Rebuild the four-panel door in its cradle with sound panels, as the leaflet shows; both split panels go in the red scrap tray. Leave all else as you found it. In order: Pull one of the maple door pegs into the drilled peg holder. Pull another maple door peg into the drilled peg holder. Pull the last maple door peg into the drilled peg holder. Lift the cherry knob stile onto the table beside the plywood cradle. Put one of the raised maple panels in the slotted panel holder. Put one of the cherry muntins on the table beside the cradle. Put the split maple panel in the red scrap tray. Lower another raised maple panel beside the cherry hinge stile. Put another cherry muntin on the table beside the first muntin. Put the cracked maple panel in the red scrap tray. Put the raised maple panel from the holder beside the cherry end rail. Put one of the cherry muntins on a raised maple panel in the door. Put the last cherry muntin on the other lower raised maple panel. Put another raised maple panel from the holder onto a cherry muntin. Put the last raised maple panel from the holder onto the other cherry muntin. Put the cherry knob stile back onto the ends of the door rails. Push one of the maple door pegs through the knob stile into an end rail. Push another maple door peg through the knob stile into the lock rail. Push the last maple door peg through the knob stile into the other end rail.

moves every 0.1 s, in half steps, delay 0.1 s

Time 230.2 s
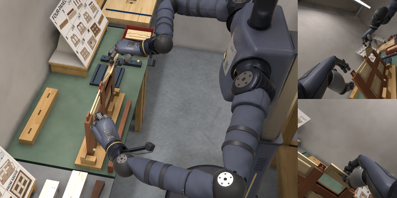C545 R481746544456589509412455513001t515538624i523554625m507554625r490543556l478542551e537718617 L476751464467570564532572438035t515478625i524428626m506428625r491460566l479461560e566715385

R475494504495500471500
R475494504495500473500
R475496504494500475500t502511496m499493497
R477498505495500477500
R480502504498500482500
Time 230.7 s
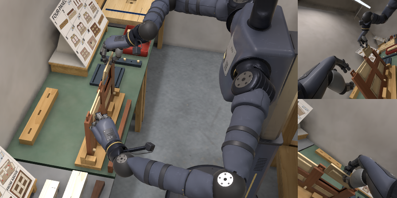C545 R475745545479598504404478515001t516538624i523554625m507554625r490543556l478542551e535715616 L476751464467570564532572438035t515478625i524428626m506428625r491460566l479461560e566715385

R484504503498500487500
R490502503498500493500
hold
hold
hold
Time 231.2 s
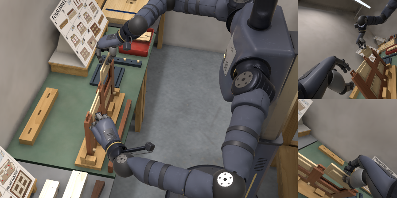C545 R472746546489599502402489515001t516538624i523554625m507553626r490543556l478542551e534714614 L476752464467570564532572438035t515478625i524428626m506428625r491460566l479461560e566715385

R500512500
R500528500
R500548500e506518502
R499558502e508522503
R502552501e508522503
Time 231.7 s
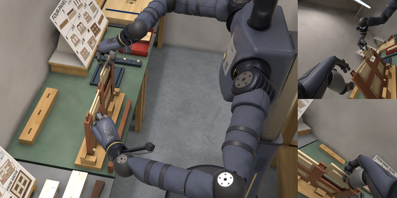C545 R472752546489599503402489515001t516538624i523554625m507553626r490543556l478542551e535716614 L476752464467570564532572438035t515478625i524428626m506428625r491460566l479461560e566715385

R502540501
R500526500
R500520500
R500512500
R500506500
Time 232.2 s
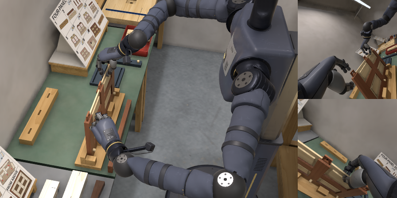C545 R472763546489599502402489515001t516538624i523554625m507553626r490543556l478542551e536721615 L476751464467570564532572438035t515478625i524428626m506428625r491460566l479461560e566715385

hold
hold
Rt500506498i500498499m499497498 L504512512499496497500
R500500500t500500501i500499500m500499500 L511524523498492495500
R502498501t500498500i500502500m500502500 L515534531493486489500
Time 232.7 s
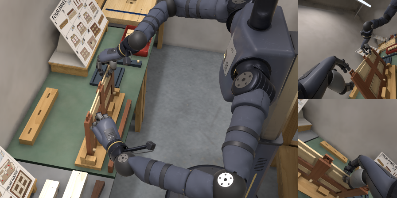C545 R472763546489599502402489515002t516537624i524555625m506554626r490543556l478542551e536721615 L478754466466571562535571439035t515478625i524428626m506428625r491460566l479461560e567715385

R502494501t500497500i500503500m500503500 L513540534487480483500
R500480500t500497499i500504500m500504500 L513542534486476480500
R500462500t500493500i500508500m500510500r500499502l500499501 L513542530484472480500
R506440500t500487500i500514500m500515500r500497503l500498504 L512542527486474480500
R515426499t500489500r500498506l500499503 L509540524487476483500
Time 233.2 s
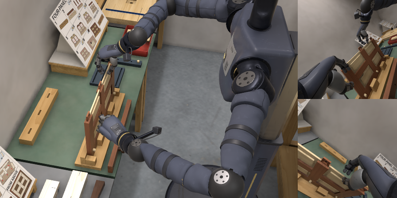C545 R473757546489599502402489515014t516531624i524561625m507561626r490542557l478541552e536720615 L481765473468583546558556441035t515478625i524428626m506428625r491460566l479461560e565713385

R537462498499500497500r500499504l501499505e499478508 L507544522485474482500e454470516
R565522495499500496500l501499504 L508548520484472480500
R573566496500500494500r500500502l501499504 L510554520484472478500
R564590499498500493500r500500502l500500502 L506554519484474478500
R549600500498502493500r500500502l500500502e525548509 L505554517483474477500
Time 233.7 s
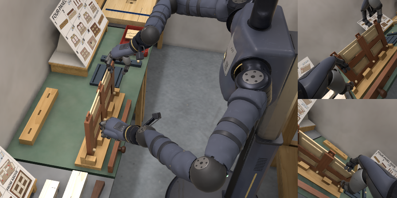C545 R486759545492600502402492515034t515522624i524571625m507572626r490540563l479539558e538719617 L483779479475593527581535452035t515478625i524428626m506428625r491460566l479461560e552708390

R538606500498502493500r500500502e524546504 L503554516482472479500
R529608502500500494500r500500502e524546504 L502554513484472480500
R522608503500500494500r500500502e523546500 L500554511484472478500
R511606504498500495500e524544498 L500554511484474480500
R504604506498500495500e522540493 L499554508486476480500
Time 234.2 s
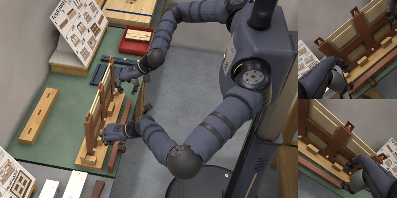C545 R495791545498600500401498516034t515522624i524571625m507572626r490540566l479539560e546735618 L484795482492600506596509474035t515478625i524428626m506428625r491460566l479461560e536712404

R501588504e516532491 L501554504488480485500
R497564503e510524491 L499550502493488491500
R497540501 L500536500
R500520500 L500520500
R503508499 L500508500
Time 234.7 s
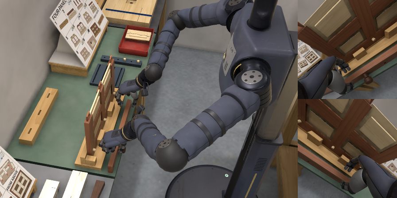C545 R495807546500600500401500516034t515522624i524571625m507572626r490540566l479539560e548740616 L484806482500600500599500484035t515478625i524428626m506428625r491460566l479461560e531717411

hold
hold
R498512499 L500512500
R498524499500502500500 L498524499e497510509
R500536500 L498536499e495516513
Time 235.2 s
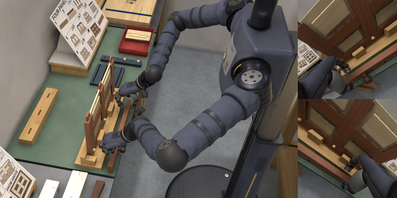C545 R495809546500600500401500516034t515522624i524571625m507572626r490540566l479539560e549741616 L485809482500600500599500483035t515478625i524428626m506428625r491460566l479461560e531718411

R500542500 L500540500e497522514
R502536501 L502534501
R500522500 L500522500
hold
L500502500
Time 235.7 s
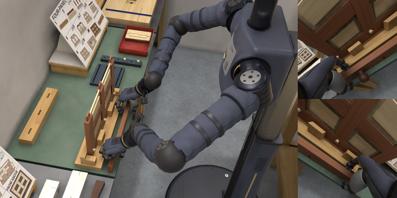C545 R495818546500600500401500517034t515522624i524571625m507572626r490540566l479539560e550745613 L484817482500600500599500483035t515478625i524428626m506428625r491460566l479461560e530723414

hold
R500500500 L500500500
Rt500503500i500496500m500495500 Lt500495500i500506500m500504500
Rt500504500i500495500m500494500 Lt500494500i500507500m500505500
Ri500495500m500494500 Lt500494500i500507500m500505500
Rt499503501i500495500m500494500 Lt500495500i500507500m500505500
Rt499503501i500495500m500494500 Lt500495500i500507500m500505500
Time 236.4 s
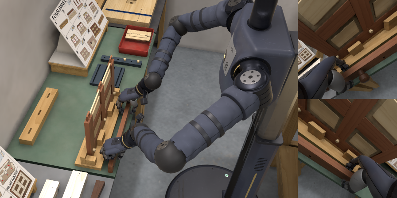C545 R495818546500600500401500517026t516525624i524567625m507566626r490540566l479539560e550745613 L484817482500600500599500483024t515473625i524434626m506433625r491460566l479461560e531723414

Rt500504500i500495500m500494500 Lt500495500i500505499m500505500
Rt500506500i500495500m500494500 Lt500497500i500501499m500505500
Rt500506500i500495500m500499500 Lt500500499m500505500
Rt500501500i500495500m500500499 Lt500496499i499504499m500501499
Rt501505498i499498499m499496498 Lt501490497i499507498m500503498r500500499l500499499
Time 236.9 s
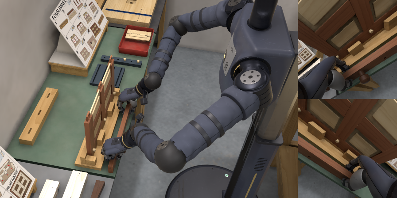C545 R495818546500600500401500517016t515529625i524560626m507560627r490540566l479539560e550745613 L484817482500600500599500483017t515470625i524438626m506439626r491460566l479461560e531723414

Rt501511497i499496498m499492497r500500498l500500498 Lt501484496i499508498m500505497r500500497l501500497
Rt502517495i498494497m499491497r500500497l501500497 Lt502482495i499508498m499506497
R500498500 L500498500r500500497l501500497
R500488500i499493498m500492497r500500497l501501497 L500486500t501484495i498509497r500500497l501500497
R499472502t501516495r500500497 L500472500m500507497
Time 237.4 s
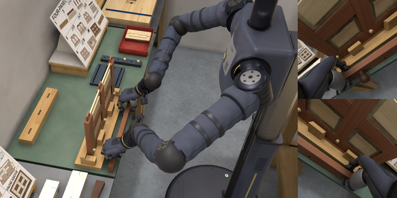C545 R495817545500600500401500517014t515530625i523559625m506559626r490540563l479539557e550745613 L484817482500600500599500483014t515468625i524439626m506439625r491460562l479461556e531723414

R499446502499500504500l500500498e492476516 L497446501501500504500r499500497l500500498
R499422504500500506500m499491496r500500497l500500498e489468519 L497422503501500509500
R496404505504500514500e491468520 L496406505501500515500r500499497l500499498
R494396506505500521500r500501497l500501498e492470518 L495398507504500520500
R491394507504500525500e492468518 L491394507504500525500e513464475
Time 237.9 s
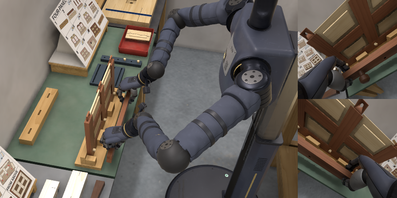C545 R494798546492600501402492517014t515530624i524559625m506559626r490540559l479540554e548739617 L483798483491600501598509483014t515468625i524439626m506439625r490460558l479460553e532716409

R491394507504500525500r500501498l500501498e492466516 L489394507504500525500r499499499l500499499e510466478
R490394509504502525500e491466514 L489394509504502525500e509468480
R488396511504502525500e489466513 L488396511504502525500e510472484
R485396512504500525500r499501499l500501499e489464513 L485396512504500525500r500499499l500499499e506474489
R483396513506500525500e491462514 L483396513504500525500e502474494
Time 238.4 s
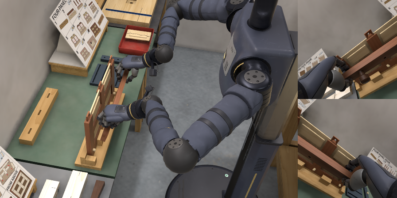C545 R490769549468595505407468516014t515530624i524559625m506559626r490541557l478541552e546730622 L479769485468595506593533484014t515468625i524439626m506439625r490459557l479459552e535707403

R480398516506500525500e492460512 L478398516504500525500e498474499
R474406521504500525500e495462513 L472406520504500525500r500498499e494476506
R466432526504500520500e502470518 L466432526504500520500e484484516
R460462529501500515500e509480518 L461462527503500516500e478494522
R472494520501500509500 L472494520501500509500
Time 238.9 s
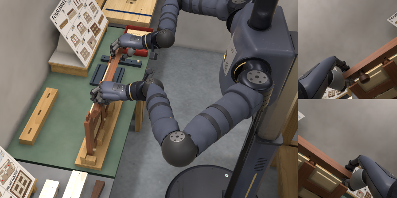C545 R482745555449585509416448514014t515530624i524559625m506559626r490542556l478542551e544720626 L471745491449585509584552486014t515468625i524439626m506439625r490457556l478458551e534701404

R489516509 L489516509
R500516500 L498516499
hold
R503500499
hold
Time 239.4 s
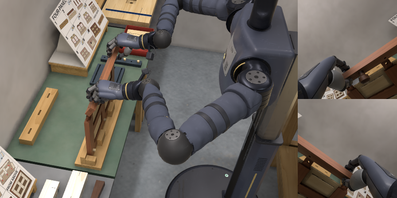C545 R479747556446584510417446514014t515530624i524559625m506559626r490542556l478542551e546720627 L468747493447584510583554486014t515468625i524440626m506439625r490457556l478458551e531702407

hold
hold
hold
L503500499
hold
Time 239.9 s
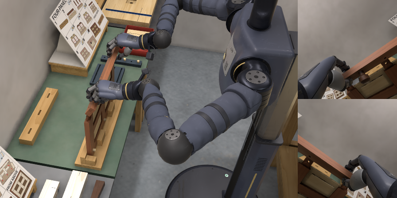C545 R479747557446584510417446514014t515530624i524559625m506559626r490542556l478542551e546720627 L468747493447584510583554486014t515468625i524439626m506439625r490457556l478458551e531702407

hold
R500504500t500515495m500492497r500501499 L497506501
R498508499502502501500 L497512501502502501500
R498510499 L498514499
R501510498 L501512498
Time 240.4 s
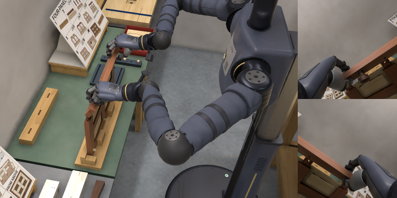C545 R479748557446584511418445515014t515530624i524559625m507559626r490543556l478542551e546721627 L467749493446584510583555485014t515468625i524439626m506439625r490457556l478458551e531703407

R502510501 L500510500
R501510503 L499508502499500502500
R497506501 L499504502
R496502501 L496502501
R491498501 L491500501501500498500
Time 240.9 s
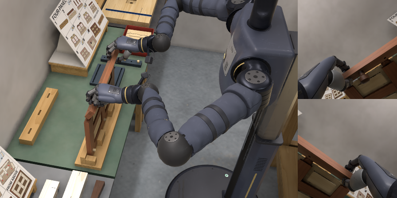C545 R478751557446584511418445515014t515530624i524559625m507559626r490543556l478542551e546722626 L467751493446583510582555486014t515468625i524440626m506439625r490457556l478458551e531705407

R489498502499500496500 L489500502499500496500
R486496504498500489500 L487498502497500490500t502485496m499506498
R484496503497500484500 L484498503497500484500
R483496505496500475500e490474499 L484498503497500473500e487466512
R486496504495500466500 L487498502495500466500e484456516
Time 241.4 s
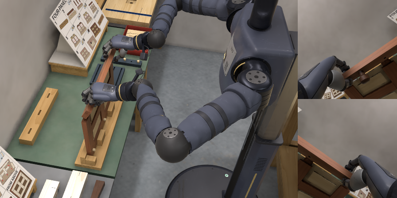C545 R475751557455589509413454516014t515530624i524559625m507559626r490543556l478542551e545721626 L464751494454589509587546485014t515468625i524440626m506439625r490457556l478458551e530703409

R486494504493500464500 L487500502493500464500
R487498502493500464500 L487502500493500464500
R489500502493500464500 L489504500493500464500
R490502503493500464500 L491508501493500464500
R494504500495500471500 L496510501494500468500
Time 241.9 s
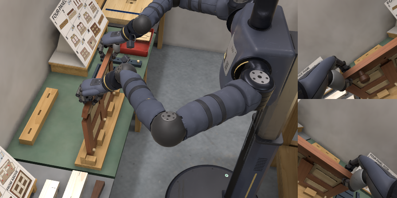C545 R473750558490599503402490518014t515530624i524559625m507559626r490543556l478542551e540714623 L462750494489599503598511483014t515468625i524440626m506439625r490457556l478458551e525691415

R498506499497500478500 L500512500495500477500
R502508501 L503512499498500489500
R504508499 L505512498
hold
hold
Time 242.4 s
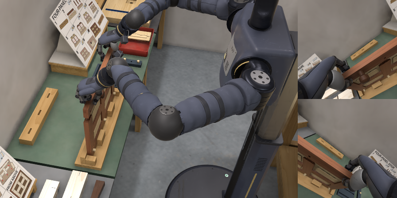C545 R474750557499600501402499518014t515530624i524559625m507559626r490543556l478542551e539713622 L463750494499600502598501483014t515469625i524440625m506439625r490457556l478458551e524690417

L498512499
hold
R497504501 L498510499
R497492501e499492502 L500496500
R497480501e499484504 L501484498
R502478501501500504500 L501480498501500504500
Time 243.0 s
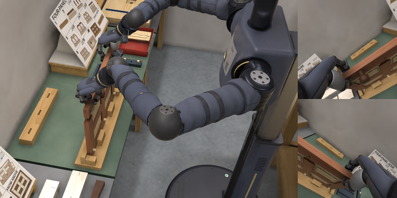C545 R474748558500600501402500518014t515530624i524559625m507559626r490543556l478542551e539711622 L463749494500600501598500483014t515469625i524440626m506439625r490457556l478458551e524689417

R507484498500500511500 L504484499500500511500e508488490
R509490499502500513500 L507492498502500513500
R508496501504500514500 L507496498503500516500t501485495i499510497m500505498
R506502500503500516500 L505502498503500516500
R505502498503500516500 L503502497503500516500
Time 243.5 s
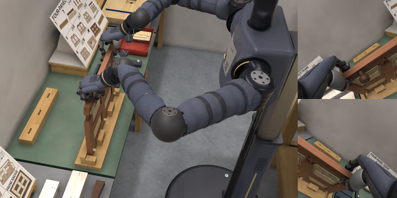C545 R475746558489599503402489518014t515530624i524559625m507559626r490543556l478542551e540711624 L464747494489599503598512483014t515468625i524440626m506439625r490457556l478458551e526689415

R505500498503500516500 L505502498503500516500
R506500500503500516500 L507500498503500516500
R508502501504500514500 L508500501501500515500
R508500501504500514500 L506500500501502515500
R509500499501500515500 L505502498504502514500
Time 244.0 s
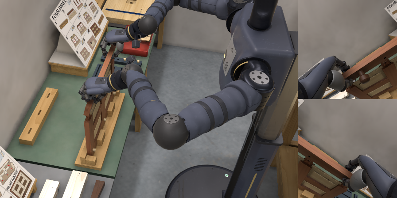C545 R476746557474596507405473517014t515530624i524559625m507559626r490543556l478542551e542714625 L464747494473596506595528483014t515469625i524440626m506439625r490457556l478458551e528693411

R507502498501500515500 L505502498504500514500
R507502498503500516500 L507500498503500516500
R506502500503500516500e505504504 L506502500503500516500
R506500500503500516500 L506502500503500516500
R506500500503500516500 L506502500503500516500
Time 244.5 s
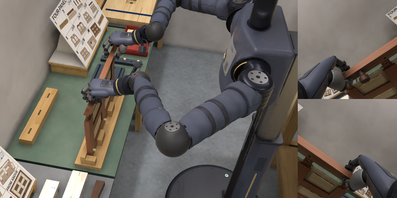C545 R477747557459591509411458516014t515530624i524559625m507559626r490543556l478542551e544716626 L465748493460591509590541484014t515469625i524440626m506439625r490457556l478458551e530697409

R509502499504500514500e504508501 L505502498503500516500e504510495
R507500498504500514500 L505500498501500515500
R507502498502500513500 L504500499502502513500
R504502499500500511500 L504502499503502510500
L504500499502500507500
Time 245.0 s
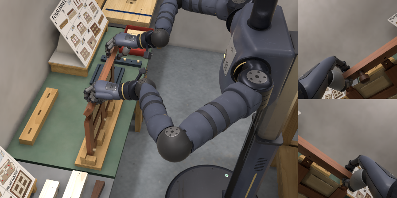C545 R478747557448585511417447515014t515530624i524559625m507559626r490543556l478542551e545719627 L466748493448585511584553485014t515469625i524440626m506439625r490457556l478458551e531701407

R502498501501500503500 L502498501
hold
Rt501516496i499493497
hold
hold
